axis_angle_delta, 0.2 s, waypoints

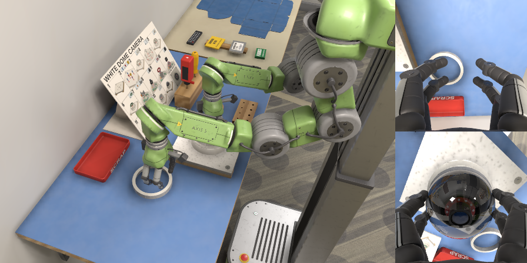R 376 23 105, 0 1 -100, -58 82 1, 105, tips 19 -62 147, 18 59 147, -18 59 147, -18 -61 146. L 447 314 156, 0 0 -100, 10 100 0, 46, tips 19 32 147, 18 -31 146, -18 -31 147, -18 31 147. Base. Camera 143 904 1042, 21 -66 -72, -95 -32 2

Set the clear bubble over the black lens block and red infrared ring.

right position: -0.1 0.0 0.0; rotation: -0.67 0.72 -0.15 0.1; gripper: 10.7; thumb: 0.0 -0.1 0.0; index: 0.0 0.1 0.0; middle: 0.0 0.1 0.0; ring: 0.0 -0.1 0.0
left position: 1.8 -1.9 -2.0; rotation: 0.00 0.00 1.00 14.5; gripper: 7.8; thumb: 0.0 1.8 0.0; index: 0.0 -1.9 0.0; middle: 0.0 -1.9 0.0; ring: 0.0 1.9 0.0
base: 0.0 0.0 0.0
